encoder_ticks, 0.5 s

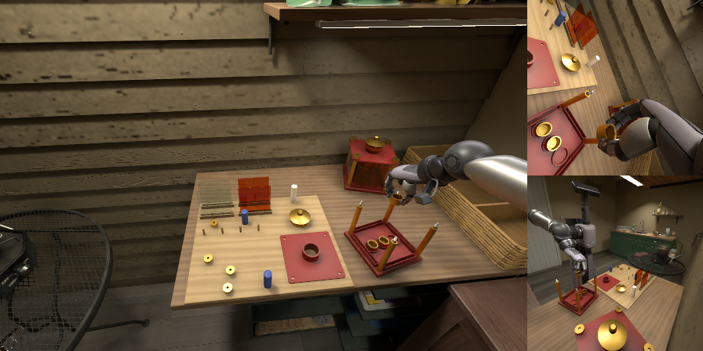R joints 145 58 26 84 -62 -42 -18, 571 -351 183, 7 -16 -98, 92 38 0, 21, tips 12 21 104, 20 54 105, 5 55 105, -9 36 47. Torso joints 738. Base. Camera 137 -5 594, 79 -2 -61, -2 -100 0
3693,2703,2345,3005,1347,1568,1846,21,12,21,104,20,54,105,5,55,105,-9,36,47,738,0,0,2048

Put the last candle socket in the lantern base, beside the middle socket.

3704,2746,2321,2990,1313,1568,1858,6,14,39,99,18,45,103,5,47,102,-9,36,46,737,0,0,2048
